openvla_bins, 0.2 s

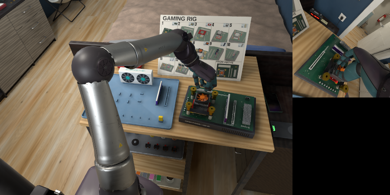R 229 -44 873, 5 69 72, 96 17 -23, 17, tips 15 31 124, 23 62 126, 7 63 125, -10 41 66, -21 39 60. Base. Camera 774, -8 -68 -73

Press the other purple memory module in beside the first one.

95 120 145 129 124 126 46 128 128 128 128 128 128 128 128 128 128 128 128 128 128 128 128 128 128
